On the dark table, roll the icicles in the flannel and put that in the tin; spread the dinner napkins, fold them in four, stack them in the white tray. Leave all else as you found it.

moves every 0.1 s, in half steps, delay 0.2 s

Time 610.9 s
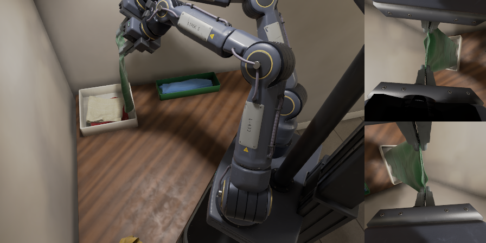C552 R447632449434574489428433481002e564598453 L454632425430571513572567519002e550587361

hold
R496508497 L496508497
R492518498 L491520496
R487524498 L489524497
R487526498 L489524497
R490526499 L489524497
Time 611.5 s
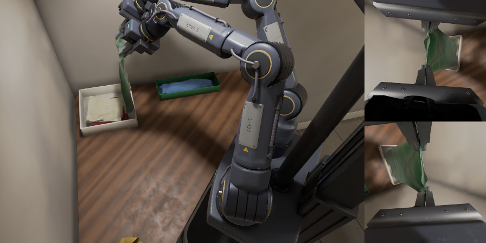C552 R446634449434574489428433481002e563599453 L453634425430571513572567519002e549588362

R492526498 L489526497
R494524497 L493526495
R494522497 L494522494
R488518495 L492518493
R482518492 L484518493
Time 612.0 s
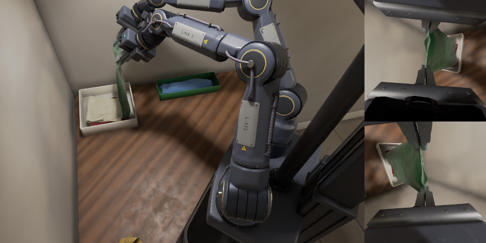C552 R443642449434574489428433481002e560601454 L450642425430571513572567519002e548589364

R476514490 L479516491
R474512490 L476512490
R471512489 L475512491
R472512490 L472512490
R471516489 L471516489
